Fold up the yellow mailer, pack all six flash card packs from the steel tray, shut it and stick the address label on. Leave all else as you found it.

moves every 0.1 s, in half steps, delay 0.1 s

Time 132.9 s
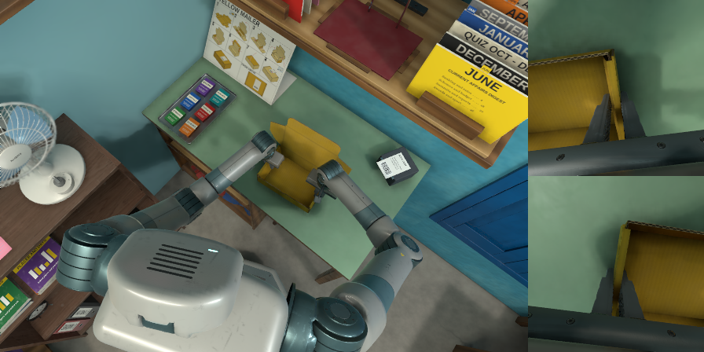C570 R555840355500600500418500557009e592747282 L506837388510599510417502556016e436766324

L496496500482500516500
hold
hold
L499496498499500503497
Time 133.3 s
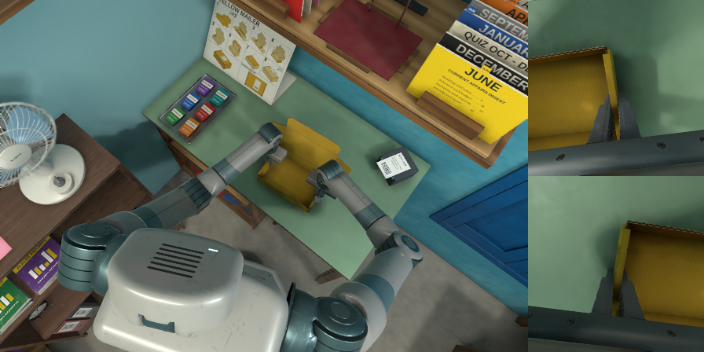C570 R555840355500600500418500557009e592747282 L505837388501600501418500557009e443760329

hold
hold
R499500498500500500513
R499490498
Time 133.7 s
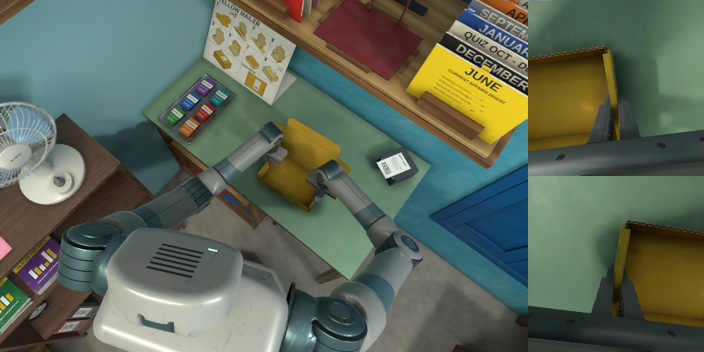C570 R555840355500600500418500557009e592747282 L505837388500600501418500557009e443760330

R499450498
R497404499
R493376500502498499500e540456510
R487376501504496500500
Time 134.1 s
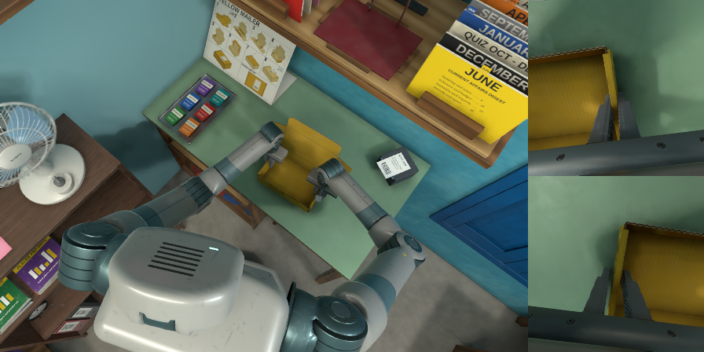C570 R555835355500600501418500557022e594746282 L505837389500600500418500557009e444760330

R473406505512488497500 L499502498
R460440511521480496500 L497506499
R444472516528474496500 L497510499
R436490519534470498500 L496512498
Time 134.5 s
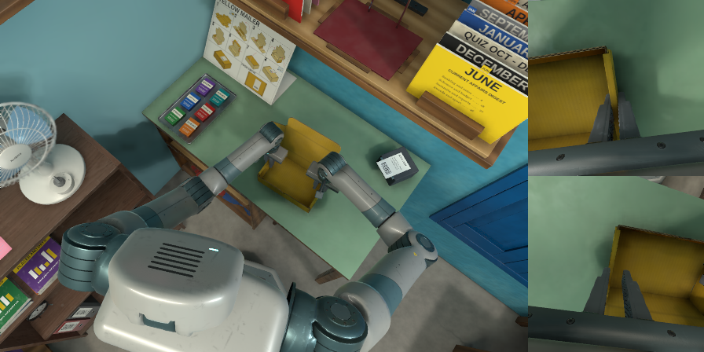C570 R552819356501600506415497553022e599740282 L505837389500600500418500557009e444760330

R431498522538468497500 L496516498
R430502520538466497478 L496520498
R428502521540466496500 L496524498
R429500523540466496500 L496526498498500501505
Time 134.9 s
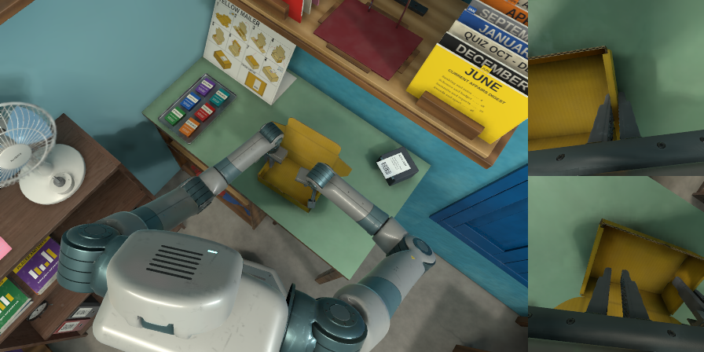C570 R542818359501597525407491537002e598743279 L505838389500600501418500557010e444760330

R428502521540466496500e488522481 L496528498
R429500523540466496500
R427500520540466496500
R426498518540466496500
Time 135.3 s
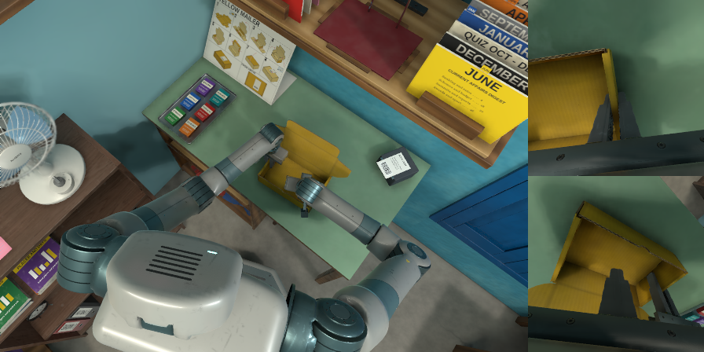C570 R531818363497589545402488517000e596747276 L506839389500600500418500557010e445759330

R426496518540466496500
R426498518538468497500
R426498518538468497500
R426498518538468497500e478526483
